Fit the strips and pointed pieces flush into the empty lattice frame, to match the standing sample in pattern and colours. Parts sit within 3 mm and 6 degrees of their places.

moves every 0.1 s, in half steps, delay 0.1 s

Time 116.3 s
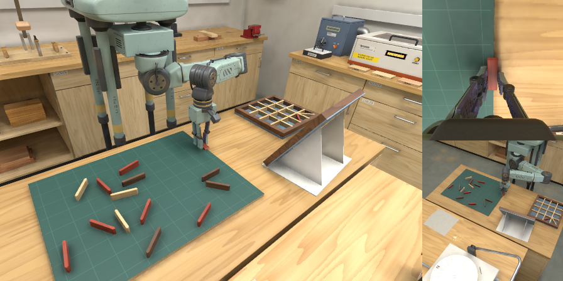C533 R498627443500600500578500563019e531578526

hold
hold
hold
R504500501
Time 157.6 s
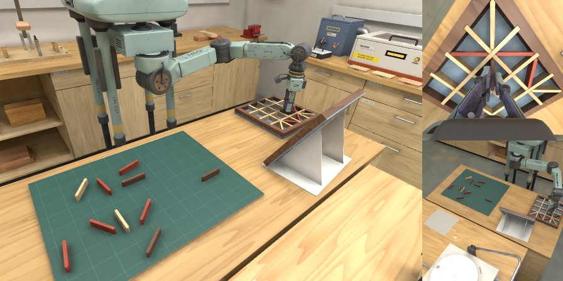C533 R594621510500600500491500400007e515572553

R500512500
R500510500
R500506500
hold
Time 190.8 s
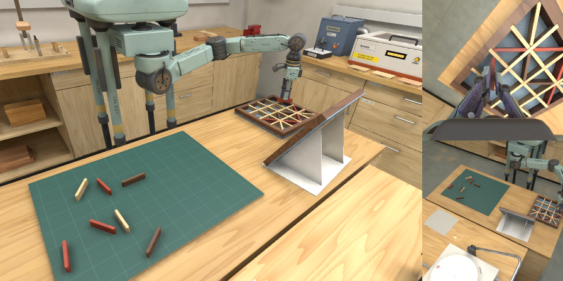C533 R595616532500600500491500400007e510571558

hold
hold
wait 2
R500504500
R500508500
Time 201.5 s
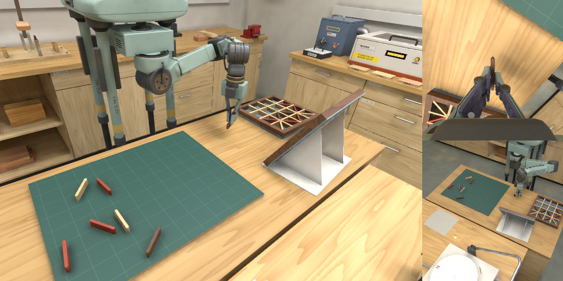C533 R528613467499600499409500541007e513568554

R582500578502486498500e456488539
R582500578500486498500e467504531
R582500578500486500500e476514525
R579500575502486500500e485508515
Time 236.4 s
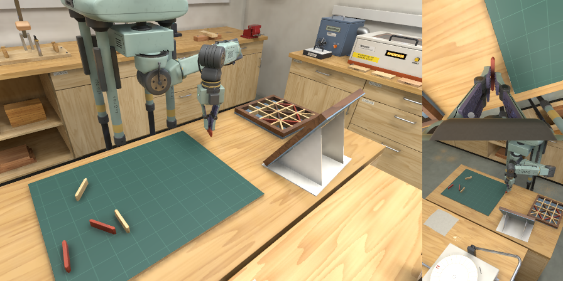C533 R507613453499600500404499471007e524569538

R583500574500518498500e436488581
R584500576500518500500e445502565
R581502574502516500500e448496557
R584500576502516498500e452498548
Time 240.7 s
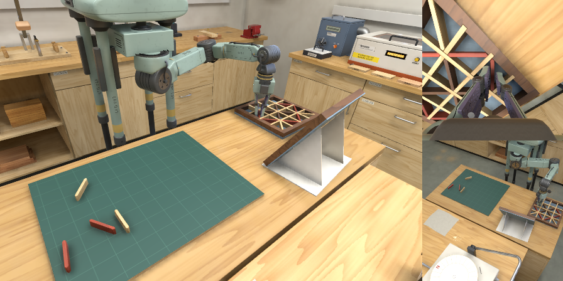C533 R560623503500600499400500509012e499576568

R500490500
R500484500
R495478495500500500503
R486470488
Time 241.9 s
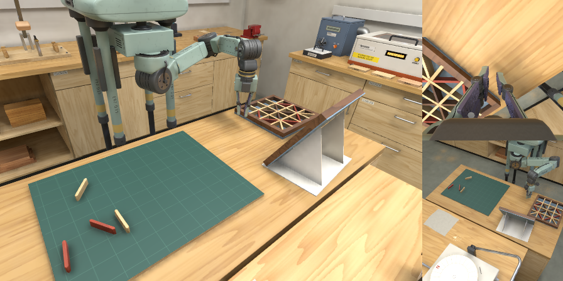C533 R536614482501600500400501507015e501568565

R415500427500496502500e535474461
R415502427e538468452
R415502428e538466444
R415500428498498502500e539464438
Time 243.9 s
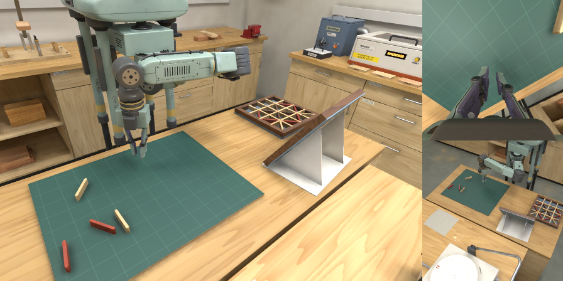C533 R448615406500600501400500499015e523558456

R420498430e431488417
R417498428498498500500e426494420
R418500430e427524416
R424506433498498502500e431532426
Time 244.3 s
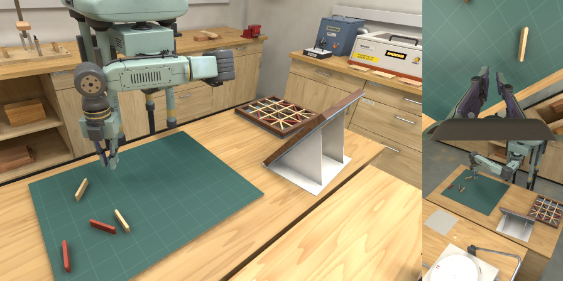C533 R430614391501600501400501497015e507556437

R436510443e441522444
R456516460498498500500
R476514478
hold
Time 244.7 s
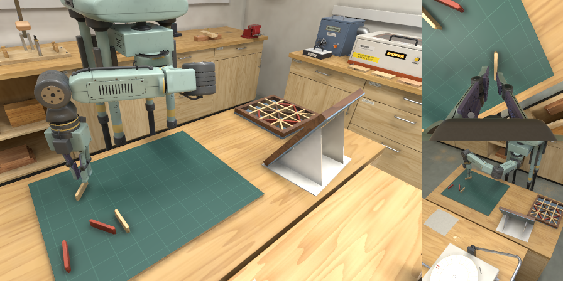C533 R417616379500600501400500496015e495561424

hold
hold
hold
R500514500
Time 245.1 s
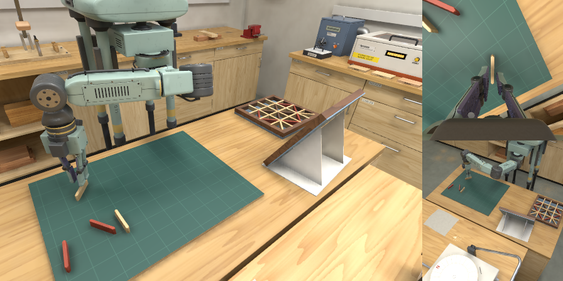C533 R416617378500600500400500496015e494562423

R502528500
R502532500
R502524500
R500516500
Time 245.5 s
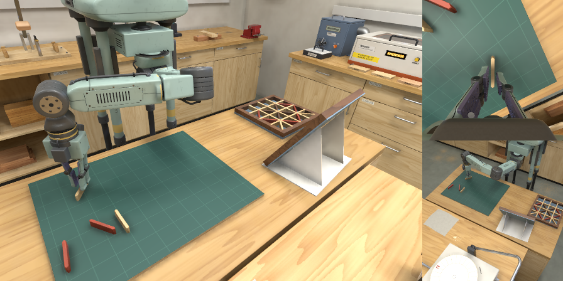C533 R416622378500600500400500496015e495564423

hold
hold
R500500500500500500485
hold
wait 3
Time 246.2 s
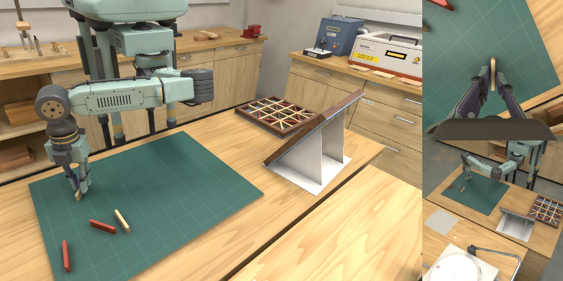C533 R416624378500600500400500496015e495565422

hold
hold
hold
hold
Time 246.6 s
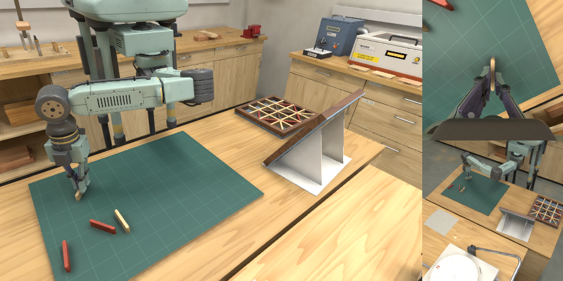C533 R416624378500600500400500496007e495565422

hold
R500496500
R500480500
R505462505e502474510
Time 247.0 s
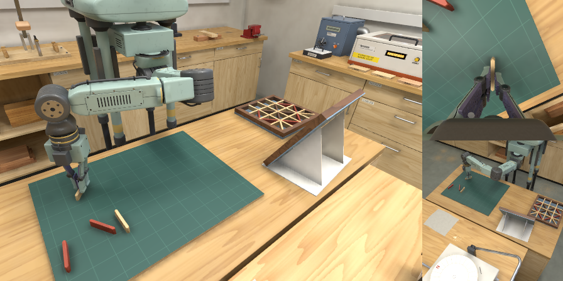C533 R416623378500600500400500496007e495565422

R527452525
R552454547500502500500
R571470562
R582486570e578498571
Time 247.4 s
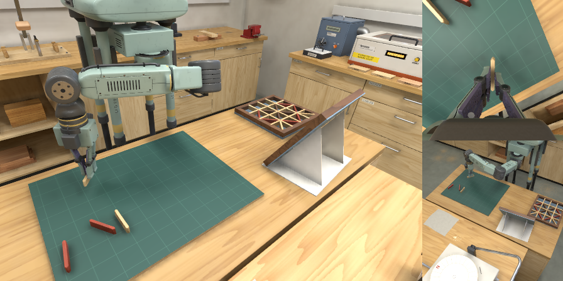C533 R423614385500600500400500497007e500560428

R585498573502502500500e578502579
R585502575e575506586
R585502575e570512591
R585500575502502500500e565516596
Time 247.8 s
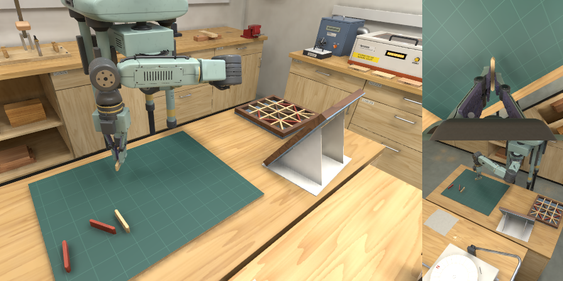C533 R440613401500600499400500498007e516561444

R587500575e562522604
R587502575e555526610
R587502575504502499500e548530613
R585500575e539526621
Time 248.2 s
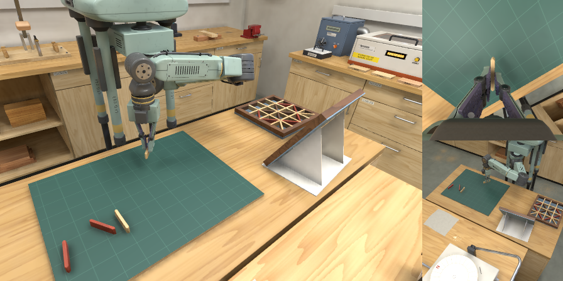C533 R461613419499600500400499499007e532567473

R585500573502502498500e524502636
R585502573e514498648
R585500575502502500500e498494653
R585500575e488504653
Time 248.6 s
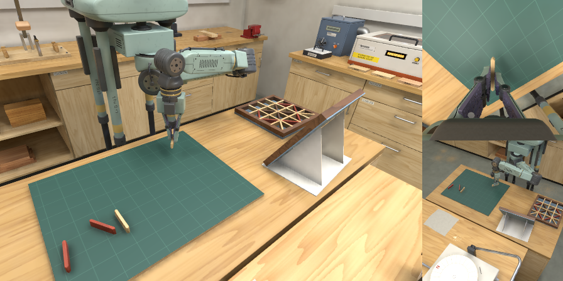C533 R476613432500600500400500500007e535568495

R586500577502502500500e472500652
R584502578e462508642
R584500578e447498638
R582500578502502498500e435488628
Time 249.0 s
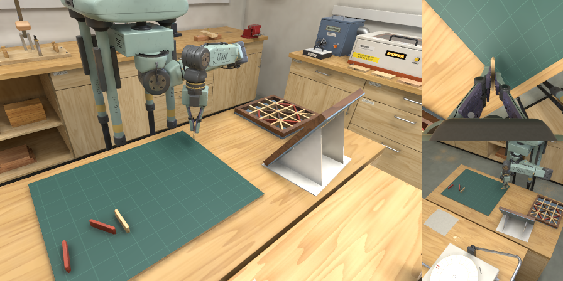C533 R494613449499600500400499501007e529569527

R582500578e431492617
R580500579500502500500e424494606
R582500580500502500500e425498589
R580498580e427494575
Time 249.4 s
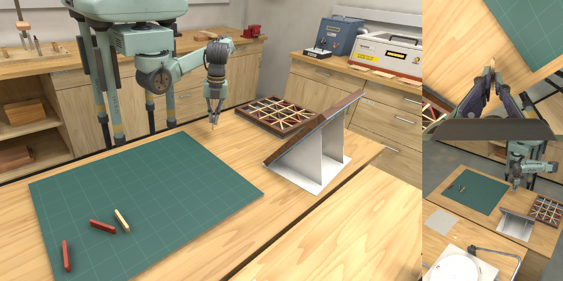C533 R510614465499600500400499503007e515568552

R578500581e430492562
R580500580502502498500e442502550
R578500581e448498538
R581500582502502500500e451488532
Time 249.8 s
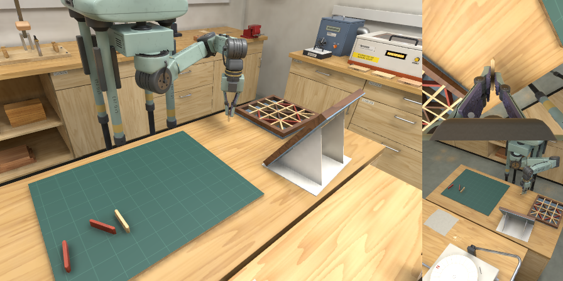C533 R527613482500600500400500504007e500568566

R578500581e462494524
R578500579502502498500e475510519
R580500580e482510514
R580500580e479482508
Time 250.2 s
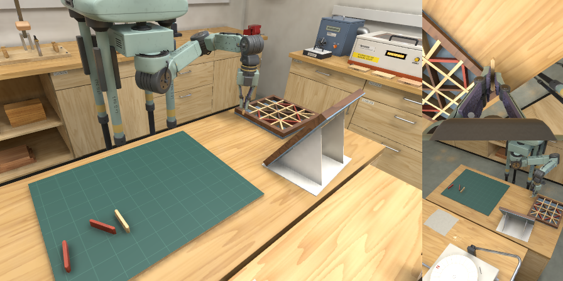C533 R543613500499600500400499505007e492569572

R580500580500502500500e486478503
R580500579e502494498
R580502579502502498500e509508496
R582502580e517510493
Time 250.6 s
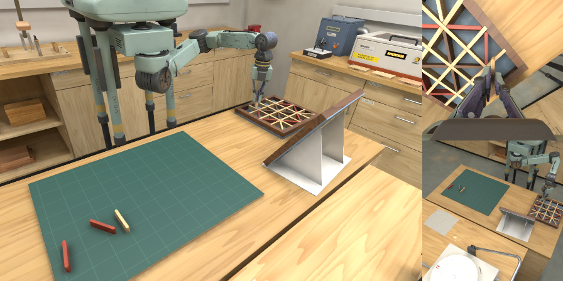C533 R559613517499600500400499507007e489567572

R580500579502502498500e521508490
R580500577e528506485
R577504573e531508482
R574510567502502498500e533508480
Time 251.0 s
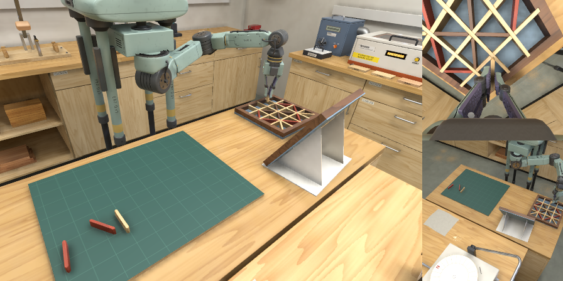C533 R576613535499600500400499508007e494568570

R554518549
R537522532
R518516511
hold
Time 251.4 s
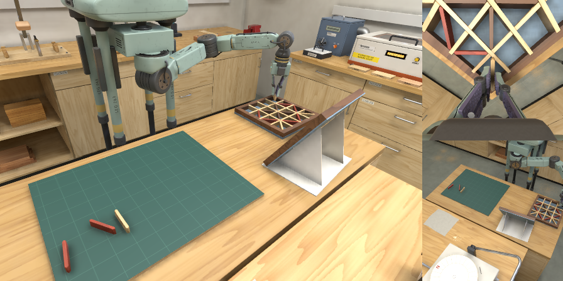C533 R585617545500600500400500509007e499571567

hold
hold
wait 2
R500502500
R502506500
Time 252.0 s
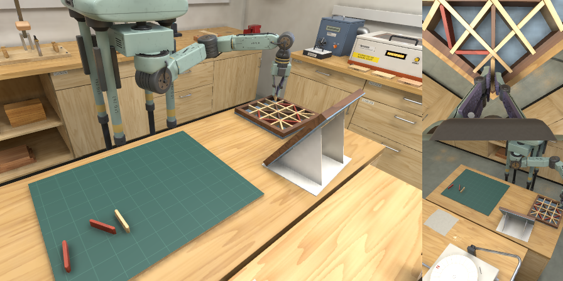C533 R586617544500600500400500509007e500571567

R502510500498500500500
R500510500
R500510500
R500510500
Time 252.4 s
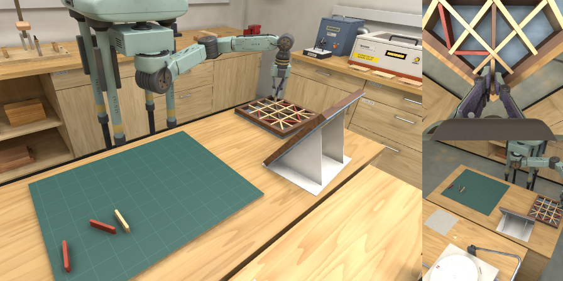C533 R586619545500600499400500509007e500572567

R500512500
R498512500
R496512501
R498510500
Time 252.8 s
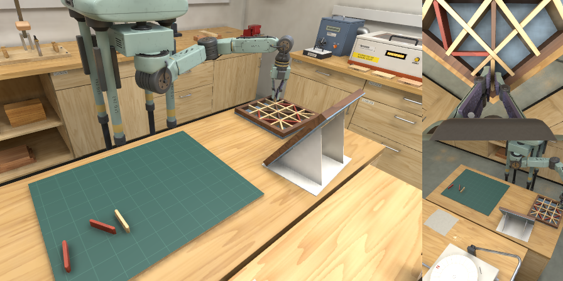C533 R586621544500600499400500509007e500574568

R498510500
R500510500
R500508500
hold
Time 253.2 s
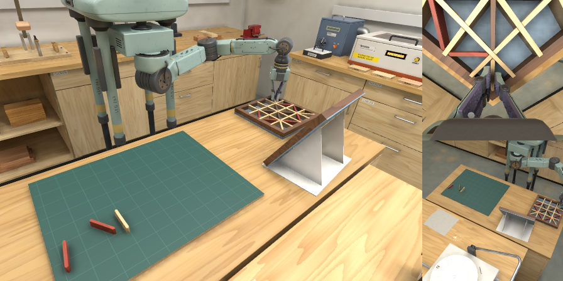C533 R586623545500600499400500509007e499575568

hold
R500502500500500500510
R500502500500500500505
hold
R500500500
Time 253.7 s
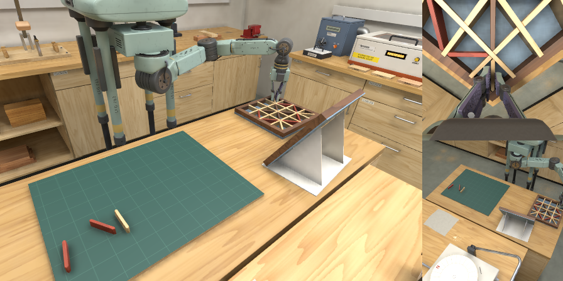C533 R586624544500600500400500509011e499575568

hold
R500496500
R500492500
R502484500e498488498
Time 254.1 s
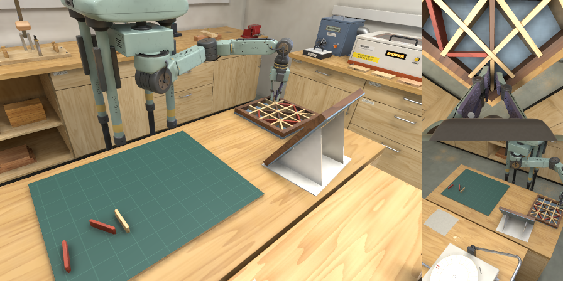C533 R585623544500600500400500509012e499575568

R500480498500500500503e501480496
R492472491
R484468479500496500500
R465470454500490500500
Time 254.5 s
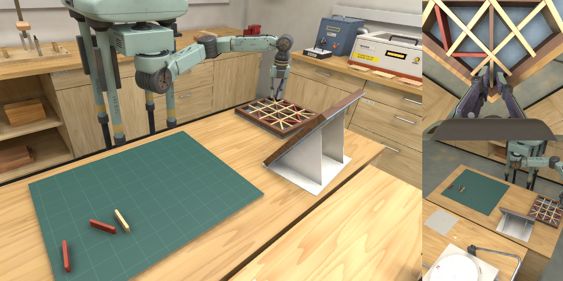C533 R584618543500600500400500508015e499572568

R448478430500486500500
R437488414500484500500e481486510
R434496411500482502500e483484507
R432500409498482502500e489486504
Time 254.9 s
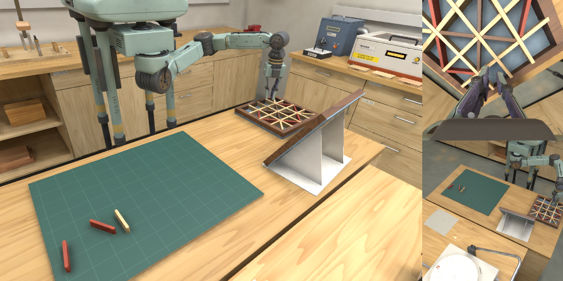C533 R574614528501600500400501498015e495569570

R430500407498482502500e494490501
R430500407498482502500e499486496
R434500407498482500500e504482491
R432500407498482500500e510482488
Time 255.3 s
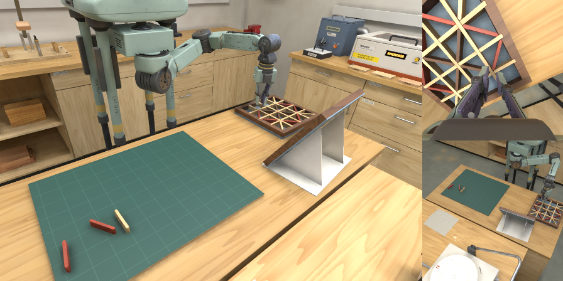C533 R559614509500600500401500485015e493566570

R432500409498482502500e517482483
R432502407498482502500e522480477
R434502409498482502500e525474471
R434500409498482500500e528472466
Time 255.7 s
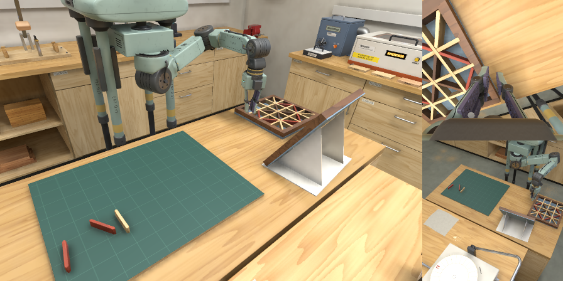C533 R545615490500600500404500472015e496561566

R430500407498482500500e535478461
R432500409500482500500e551502458
R434500407498482502500
R434500407498482502500
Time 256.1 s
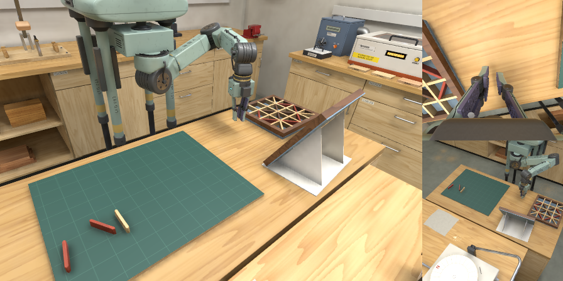C533 R531614470501600501409501459015e504557558

R432500409498482500500e558500430
R432500409498484500500e560506421
R434500411498484502500e563514411
R432500409500482502500e555498402
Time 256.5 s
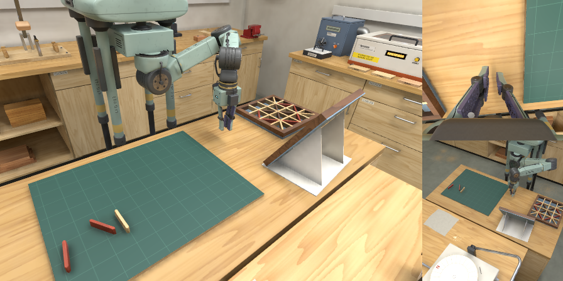C533 R517615451500600500415500448015e517557544

R434500411500482500500e549502395
R434500409498482500500e542502388
R432500407498482500500e533498384
R434500411498482500500e526508381
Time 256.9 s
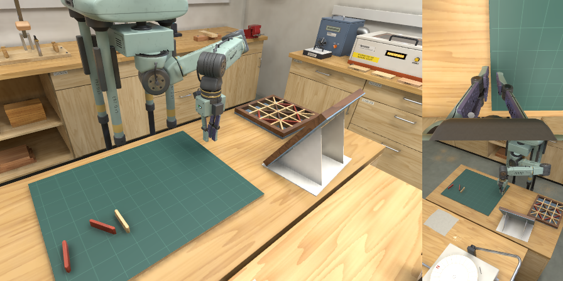C533 R501615429500600501423501436015e529556514

R434500411498482500500e516506381
R432500409498482500500e504496379
R434498411498482500500e499510378
R432498409498482500500e491512378
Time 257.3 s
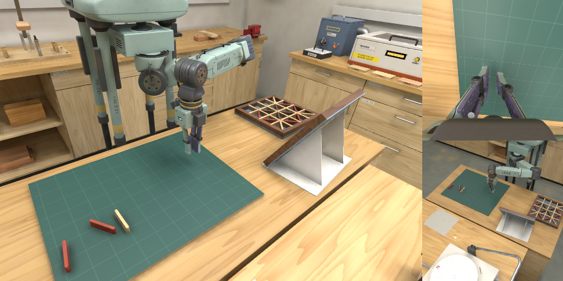C533 R489614412500600501431501427015e531556495

R434502411498482500500e478500386
R432500409498482500500e465486391
R434498411498484500500e463504391
R434500409498482500500e461522389
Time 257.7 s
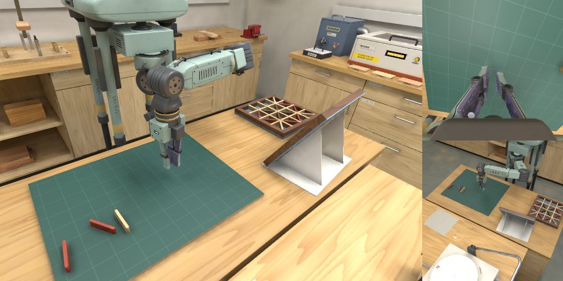C533 R475614393500600501441501419015e528557470

R434502411498482500500
R432500409498482500500
R434500409498482498500
R434500409498482500500e429498416
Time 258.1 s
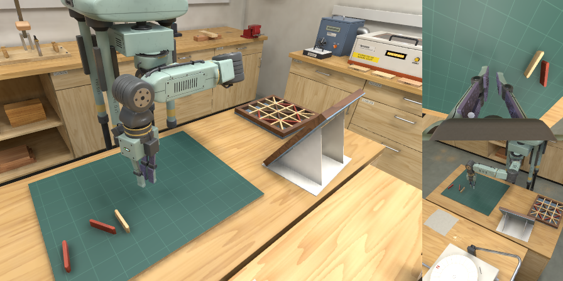C533 R461614374500600501452501412015e518559447

R434500411498484500500e424498423
R439502414498484500500e423504429
R442506417498484500500e422510433
R456514437498488500500
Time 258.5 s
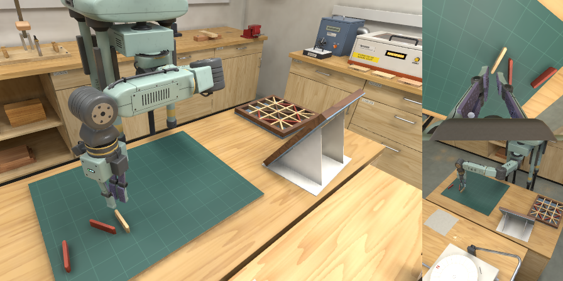C533 R447615355500600501464501407015e502560429

R472518460498492498500
R490512481
hold
hold
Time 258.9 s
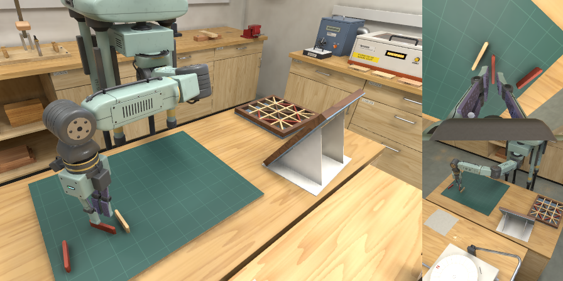C533 R442618348501600501469501405015e492562422

hold
hold
hold
R500514498
R500526498
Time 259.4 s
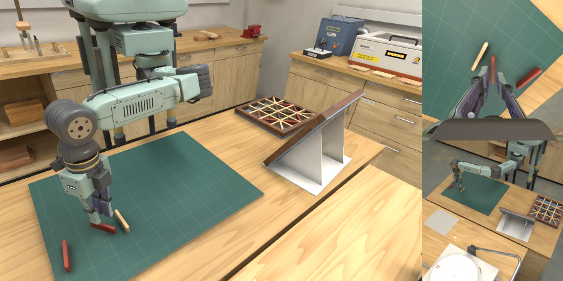C533 R442618347501600500468501405015e492563422

R500532498
R500526500
R500516500
R500508500
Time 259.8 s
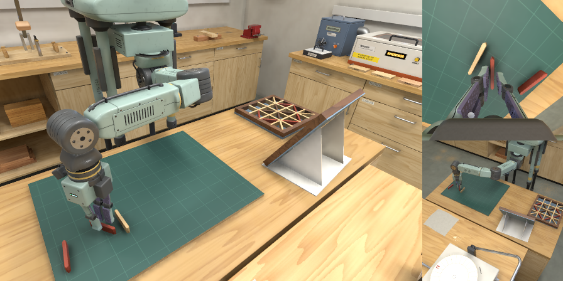C533 R442623347501600501468501405015e493565421

hold
hold
R500500500500500500485
hold
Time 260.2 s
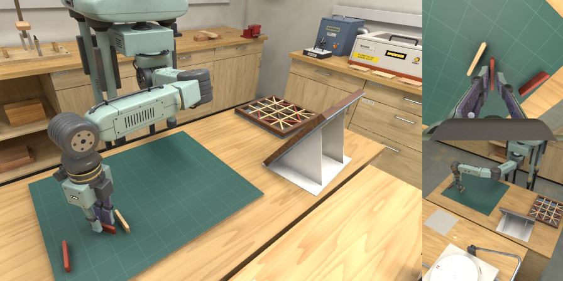C533 R442624347501600501468501405015e493566421

hold
hold
hold
hold
